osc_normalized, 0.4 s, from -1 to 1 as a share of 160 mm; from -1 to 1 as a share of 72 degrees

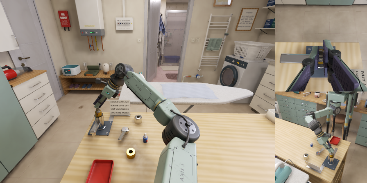R 829 231 168, 0 63 -78, 100 0 0, 7. Camera 248 2 546, 89 2 -45, 2 -100 0

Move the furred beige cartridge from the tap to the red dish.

[-0.001, 0.001, 0.136, 0.000, 0.000, 0.000, 1.00]
